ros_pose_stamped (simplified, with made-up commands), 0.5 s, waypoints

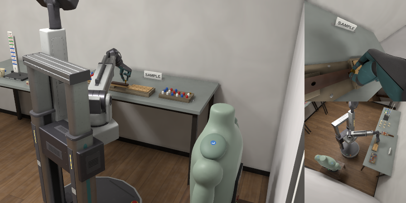R 589 340 867, -5 2 -100, 91 -41 -6, 0, tips 16 36 122, 16 61 122, 7 33 70, -8 29 64, -17 31 57. Base. Camera -931 -1347 1673, 67 62 -40, 69 -73 2
pose: {position: {x: 0.5889, y: 0.3397, z: 0.8670}, orientation: {x: -0.841, y: -0.541, z: 0.018, w: 0.023}}
gripper: {position: 0.0000}
thumb: {thumb_x: 0.0158, thumb_y: 0.0361, thumb_z: 0.1222}
index: {index_x: 0.0164, index_y: 0.0613, index_z: 0.1220}
middle: {middle_x: 0.0069, middle_y: 0.0327, middle_z: 0.0699}
ring: {ring_x: -0.0080, ring_y: 0.0287, ring_z: 0.0641}
little: {little_x: -0.0170, little_y: 0.0310, little_z: 0.0568}
base: {forward: 0.0000, left: 0.0000, turn_left: 0.000}

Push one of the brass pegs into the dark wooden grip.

pose: {position: {x: 0.5892, y: 0.3394, z: 0.8622}, orientation: {x: -0.841, y: -0.541, z: 0.018, w: 0.023}}
thumb: {thumb_x: 0.0176, thumb_y: 0.0472, thumb_z: 0.1181}
index: {index_x: 0.0173, index_y: 0.0513, index_z: 0.1196}
middle: {middle_x: 0.0069, middle_y: 0.0323, middle_z: 0.0704}
ring: {ring_x: -0.0085, ring_y: 0.0291, ring_z: 0.0624}
little: {little_x: -0.0162, little_y: 0.0308, little_z: 0.0584}
base: {forward: 0.0001, left: 0.0000, turn_left: 0.000}
